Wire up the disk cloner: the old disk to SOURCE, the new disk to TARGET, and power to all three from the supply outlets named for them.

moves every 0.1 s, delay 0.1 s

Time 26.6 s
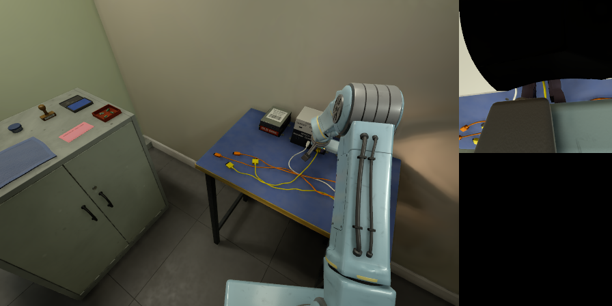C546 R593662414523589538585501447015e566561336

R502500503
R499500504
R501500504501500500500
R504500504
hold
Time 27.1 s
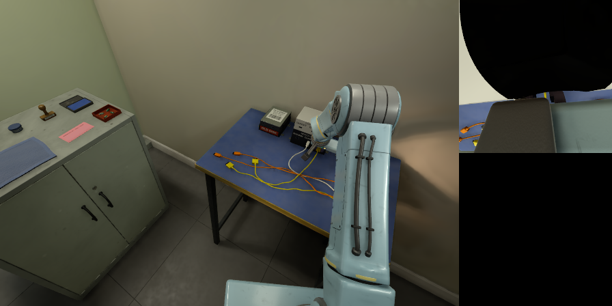C546 R593662414523589539585501447015e566562336

R504500503501500499500
hold
hold
R504500505
R506500507501500499500
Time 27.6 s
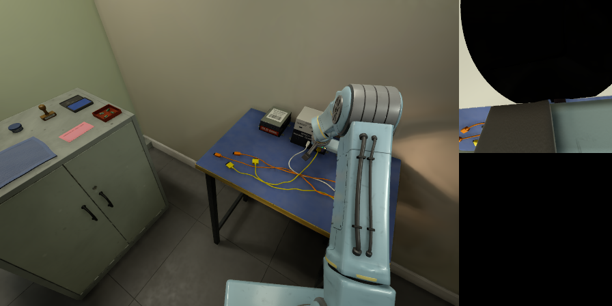C546 R594662415523589539585501447015e566562336

R507500508502500498500
R507500509503499498500
R506500507
hold
hold
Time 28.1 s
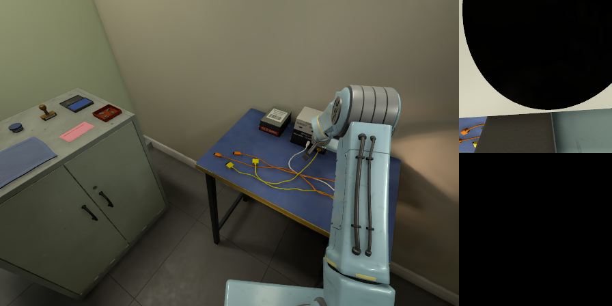C546 R594662416524589540585501447015e566563337

R504499504501500500500
R501499502499500501500
R500499500
R499500499500500500500
hold
hold
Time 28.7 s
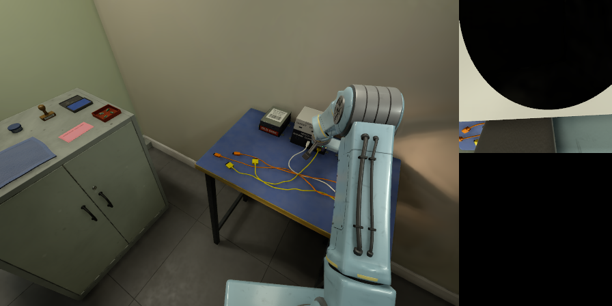C546 R594662415523589539585501447015e567562336

hold
R499500499499500500510
R499500499499500500507
R499500499500500500500
hold
R500500500
hold
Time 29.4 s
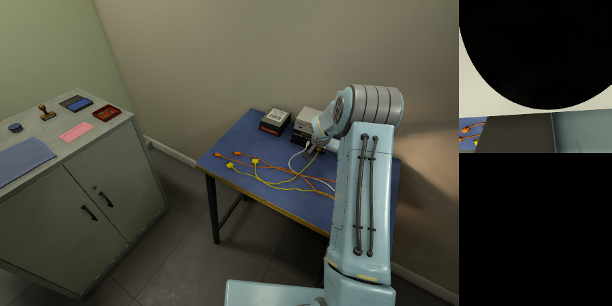C546 R594662415523590538585501447022e567562336

hold
R498496498
R496492495500501500500
R495487489500505500500
R496485483500510500503
R500488478500517500500
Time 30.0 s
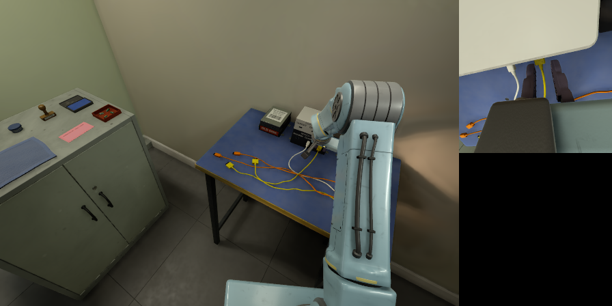C546 R592657410526589536581501441024e562557333

R505493475500523500503
R506495474500525500500
R506494473499526499500
R506495473499526499500
R505496474500526500500e483497497
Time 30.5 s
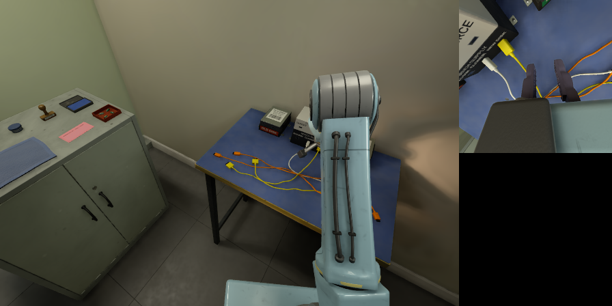C546 R595653397539589522549501413027e550554331

R505497473500526500500
R505498473499526499503
R504499473499525499500
R505500473500525500500
R505500473500526500500
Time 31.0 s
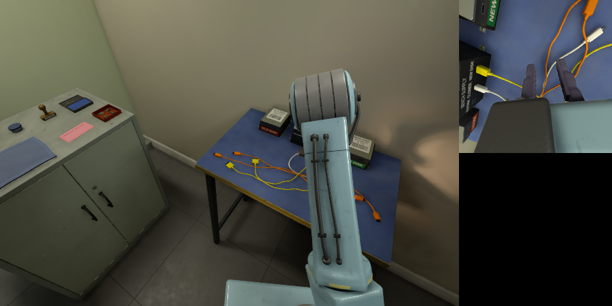C546 R598652382545589502502501400030e541554330

R504501472499526500500
R504501472499525500500
R504500473500526500500
R503500474500526500500
R503501473499526500500
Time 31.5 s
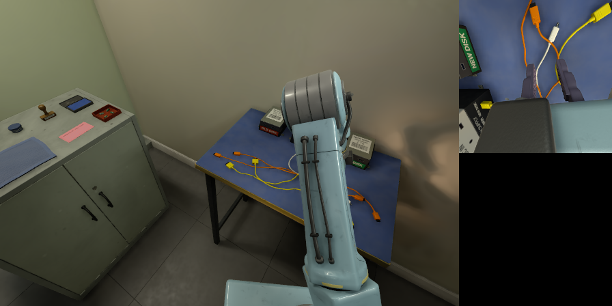C546 R600652367540589480454501411030e538555331

R504502473499526500500
R503502473500526500500
R503503474500525500500
R503505474499525500500
R502506474499525500500
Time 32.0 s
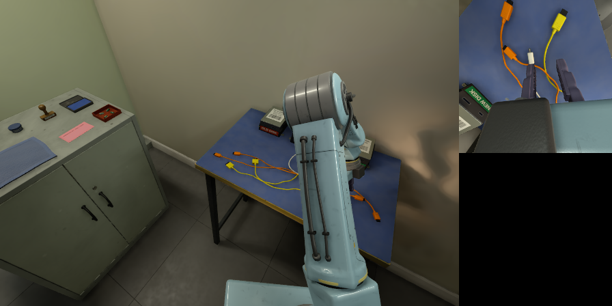C546 R602654351524589462415500448030e540557333

R502506473500526500500e513501502
R502506475500525500500
R503507476500524500500
R502510480500521500500
R501512483500517500500
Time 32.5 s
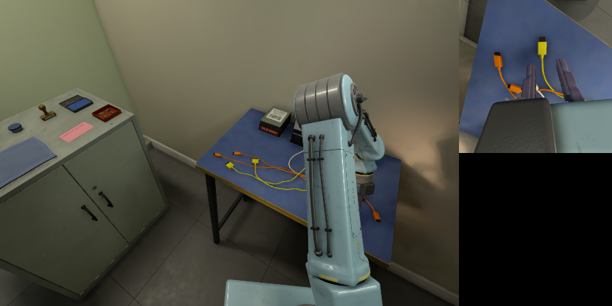C546 R604657339506589455401500488030e546558334

R500512491500510500500
R500510496
R500506499
R500502500
hold
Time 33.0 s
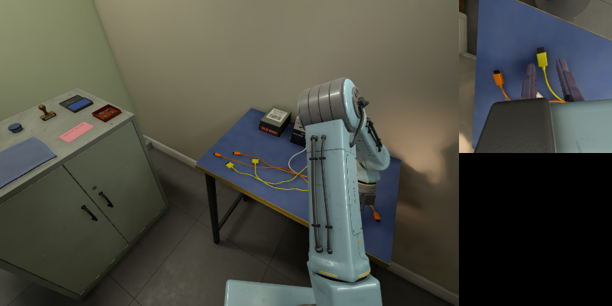C546 R604663335500589455400500500030e549561337

hold
R500503500500500500497
R500507499500500500496
R500513498
R499516498
R499513499
R500509499
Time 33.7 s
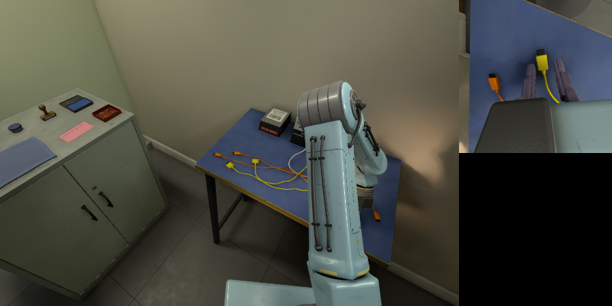C546 R603668334500589455400500500026e550565340

R500505500
R500502500
hold
R500500500500500500473
hold
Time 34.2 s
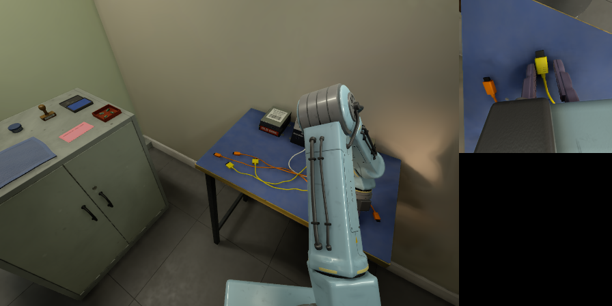C546 R603670334500589455400500500026e550566340

hold
hold
hold
hold
hold
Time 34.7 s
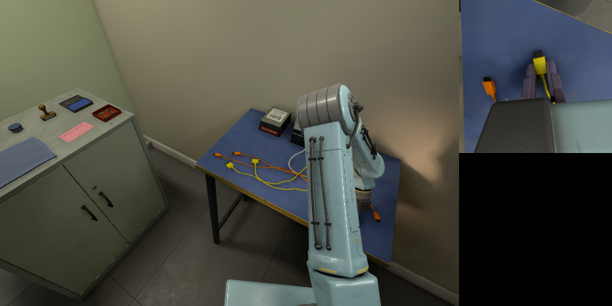C546 R603670334500589455400500500015e550566340

hold
R500495500
R500489500500499500500
R496482502500495500500
R492479505500489500500
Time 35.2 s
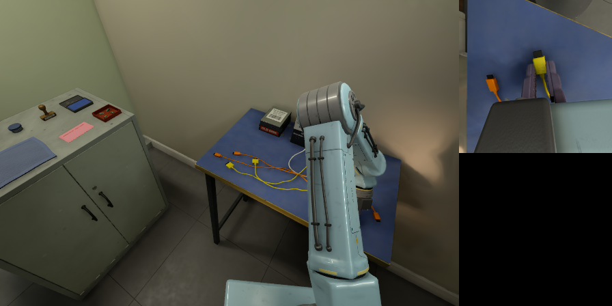C546 R603666335501589455400500497015e548563338

R486484508499481500500
R483491510499476500500
R481494511500474500500
R481494511500474500500
R480494512500474500500
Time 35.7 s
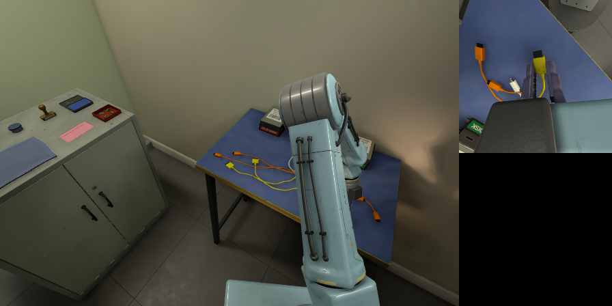C546 R594660340520589459411500455015e535556331

R479494513500473500500
R480494512500473500500
R481494513500474500500
R481495513500474500500
R481495515500474500500e489490485
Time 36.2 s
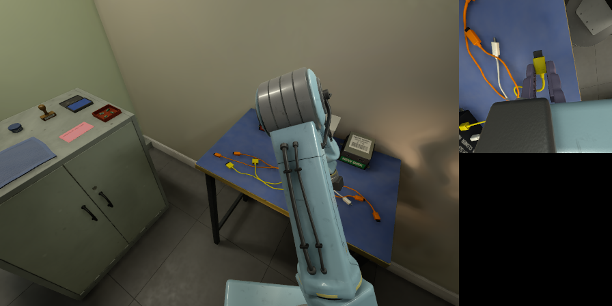C546 R583657347538589475444500417015e524550323

R483496523500474500500
R488497532500474501500
R491499540500473501500
R494499544500474500500
R494499547500474500500
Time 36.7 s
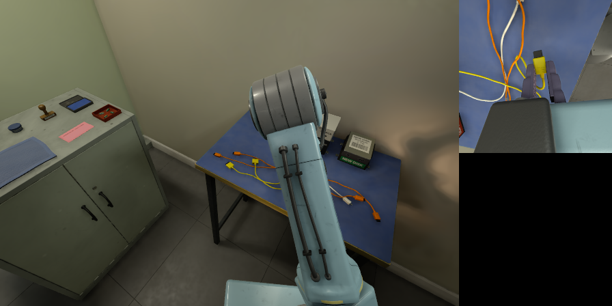C546 R576655365545589496492499400015e523549322

R494500546501474500500
R494500545501474500500
R493499547500473500500
R493499546500473500500
R494500546501473501500
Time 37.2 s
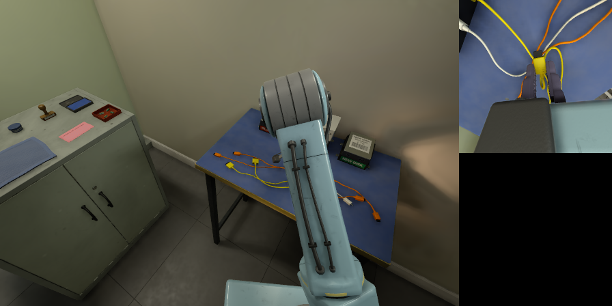C546 R572654388543589516537499407015e527552326

R493500546501474501500
R493499546500474500500
R492500546500473500500
R494503544501475501500
R499512536501482501500
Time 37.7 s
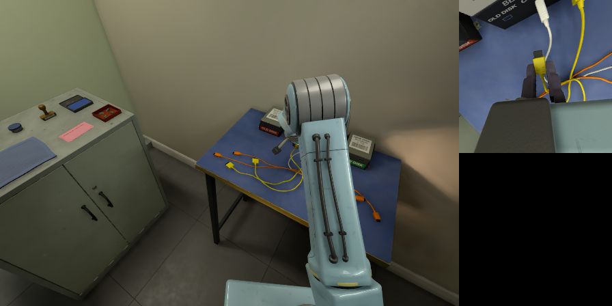C546 R567655416528589536580500440015e543558335

R503520525500490500500
R504518516
R505510509
R503504503
hold
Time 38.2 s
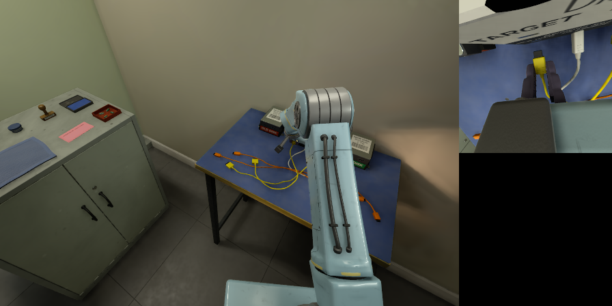C546 R569662424524589538585499447015e548566341

R500500500
hold
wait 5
R501500502500500501500
R503499505
R504499506
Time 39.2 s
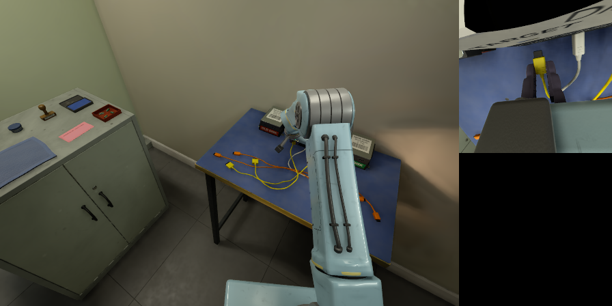C546 R570661425524589538585500447015e549567341

R503500505501500500500
R503501504
R504500504
R504500502501500499500
R505500501
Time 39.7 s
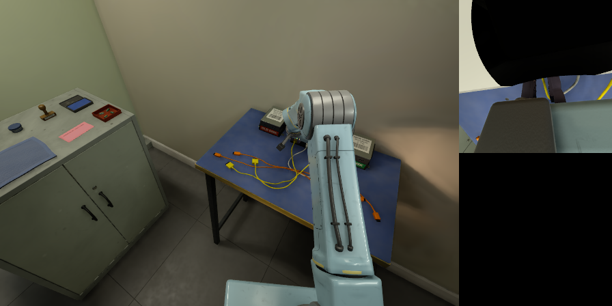C546 R571661427523589539585501447015e551568342

R502500503501500499500
R500500505
R501500505
R504500504
R505500504
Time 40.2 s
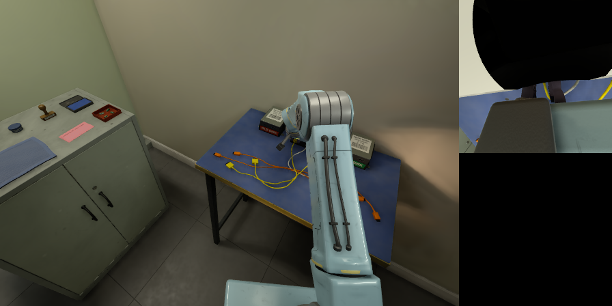C546 R571661428524589539585500447015e550569342

hold
hold
hold
R505500505502500499500
R507500507
R508500509502500499500
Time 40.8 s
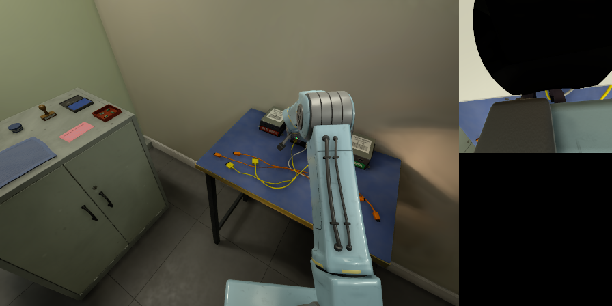C546 R572661429524588540585501447015e551569343

R508500509503500498500
R508500508
hold
hold
R504500505501500500500
R501500502499500501500
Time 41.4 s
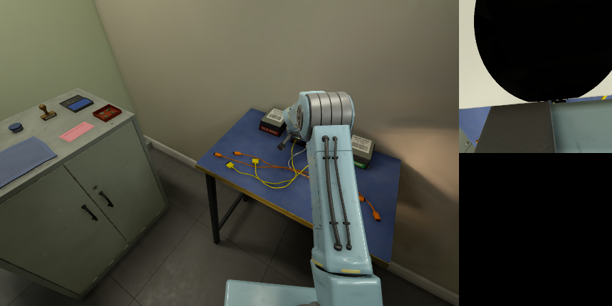C546 R572661429524588540585501447015e551570343

R500500500
R499500499500500500500
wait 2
R499500499499500500500
hold
R499500499
hold
R499500499500500500510
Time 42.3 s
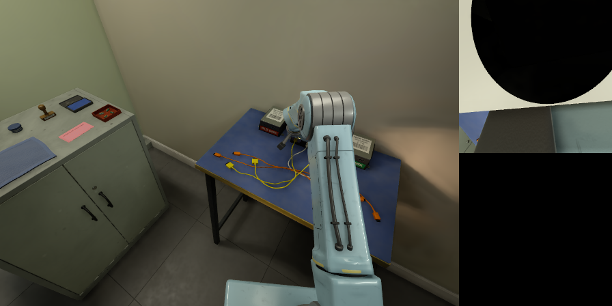C546 R572661428524589539585500447015e551569342

R499500499500500500507
hold
hold
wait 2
R498496498
R495491495500499500500
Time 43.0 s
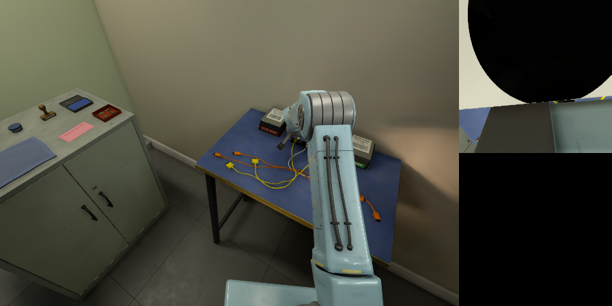C546 R572661428524589539585501447022e551569342

R488486492500495500500
R482486491500489500503
R477487493500482500500
R475491495500477500505
R474493496500475500500
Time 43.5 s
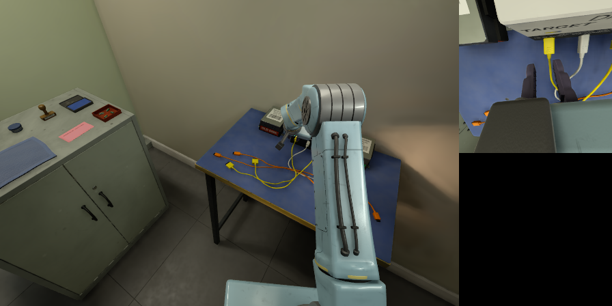C546 R563655424515589543594500466027e553560336

R472494495500473501500
R472495494500473501500
R473496495500474500500
R472498495500474500500
R473500494500473500500
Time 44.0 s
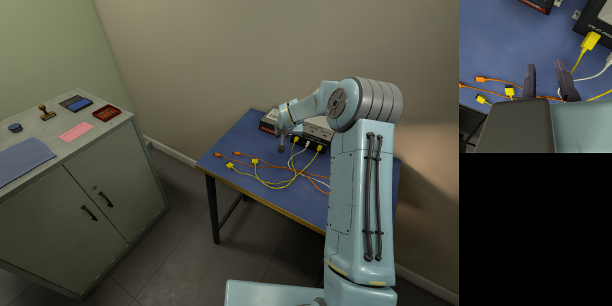C546 R547652421493589545599500515028e565559334

R473501494500473501500e528511502
R473501494500474501500e527514504
R474501494500474500500
R473501493500473500500
R473502493500474500500
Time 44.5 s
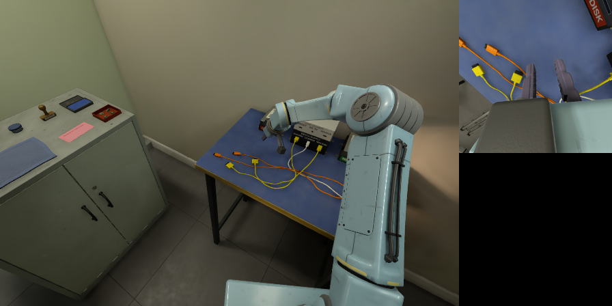C546 R532653417472589536579500562028e577566336

R474503493500474500500
R473505493500474501500
R474507493500474501500
R475508492500474500500
R475509492500475500500
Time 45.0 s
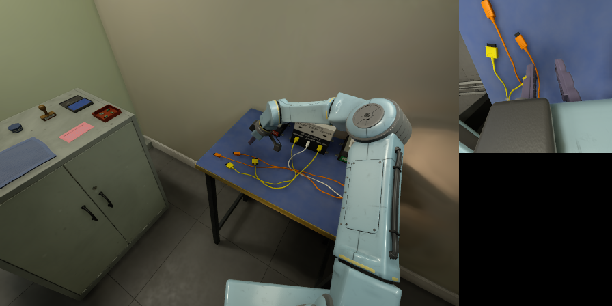C546 R519655414459589520544500590028e580575341

R478512494500478500500
R483514495500483500500
R490513497500490500500
R496511499500496500500
hold
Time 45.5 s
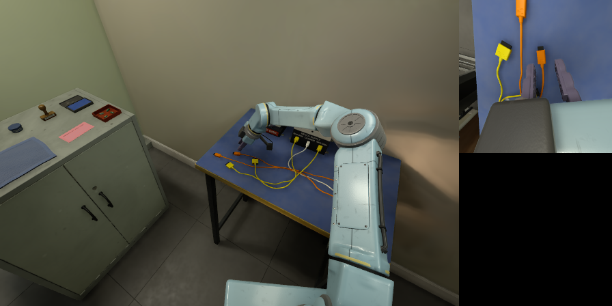C546 R509662410455589504509500600028e576586347

R500502500
hold
hold
R499502500500502500500
R497506500500504500497
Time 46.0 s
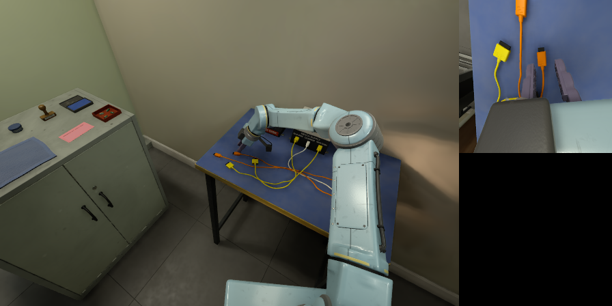C546 R509663410455589504509500600028e576587347

R495511501500507500500
R495516501500508500500
R496514501
R498510500
R500506500500501500500
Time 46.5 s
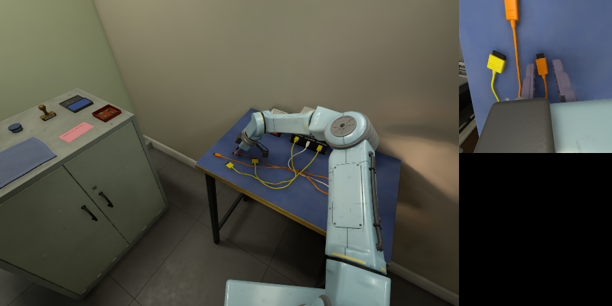C546 R506670411455589508518500598025e574588348

hold
R500501500
R500500500500500500475
R500500500
hold
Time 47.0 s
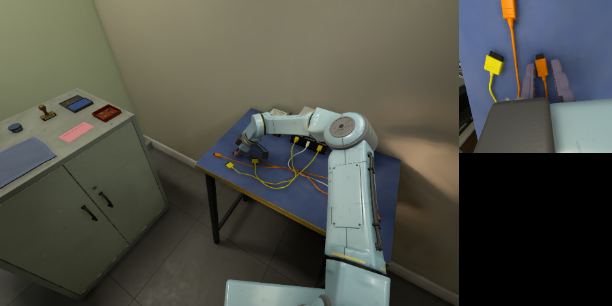C546 R507670411455589508519500598015e574589348

hold
hold
hold
hold
hold
R500495500
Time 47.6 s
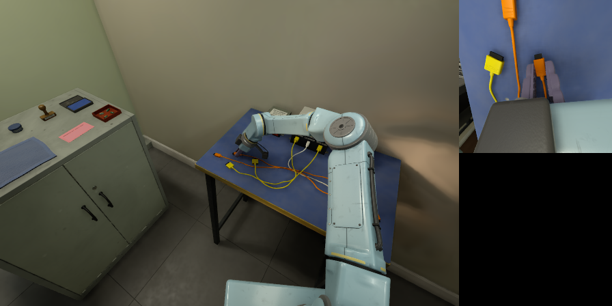C546 R507670411455589508519500598014e574589348

R500489500
R502482503500505500500
R505478507500511500500e501484493
R508480511500517500500
R510487514500522500500
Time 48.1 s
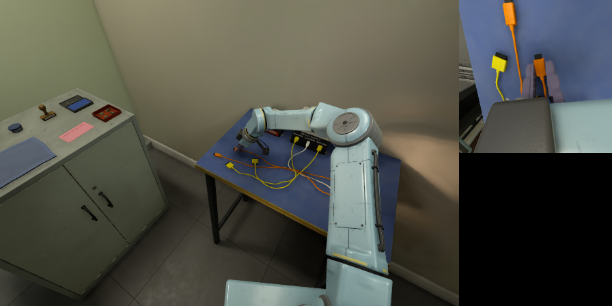C546 R508662413457589514530500595014e574582346

R510491515500525500500
R510492515500526500500
R511493516500526499500
R512494516500526499500
R512496515501526500500
